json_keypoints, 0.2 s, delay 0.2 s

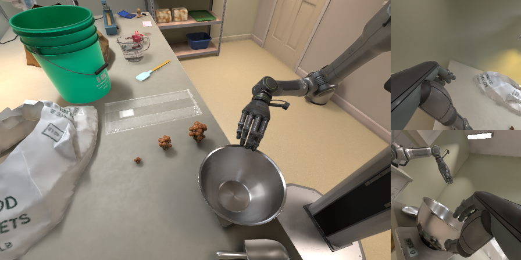R 447 -219 148, 45 55 -71, 43 57 71, 56, tips 18 19 148, 25 92 149, 5 93 149, -15 93 145, -33 96 130. L 654 217 343, 37 -74 -56, -90 -43 -2, 114, tips 18 13 147, 25 -124 148, 5 -124 149, -15 -125 145, -33 -123 122. Camera 756 107 652, -20 -64 -74, -96 26 4
{"right": {"points": [393.9, -285.1, 232.7, 431.3, -240.7, 121.1, 463.5, -198.0, 174.4], "thumb": [17.6, 19.1, 148.3], "index": [24.7, 92.1, 149.3], "middle": [4.8, 92.8, 149.4], "ring": [-14.8, 93.2, 145.0], "little": [-32.7, 95.9, 130.5]}, "left": {"points": [609.7, 305.9, 409.9, 593.3, 187.9, 341.2, 714.4, 245.5, 344.5], "thumb": [17.9, 12.6, 147.0], "index": [25.1, -124.1, 148.4], "middle": [4.7, -124.5, 149.1], "ring": [-14.9, -125.3, 144.7], "little": [-33.4, -123.0, 122.4]}}

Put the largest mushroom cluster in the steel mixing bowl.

{"right": {"points": [401.8, -337.3, 257.4, 443.2, -324.6, 133.0, 491.8, -257.7, 203.6], "thumb": [17.5, 1.2, 148.4], "index": [24.7, 109.7, 149.4], "middle": [4.6, 110.7, 149.4], "ring": [-14.8, 111.2, 145.1], "little": [-33.3, 111.4, 127.6]}, "left": {"points": [609.4, 305.4, 410.1, 593.1, 187.5, 341.3, 714.2, 245.1, 344.8]}}
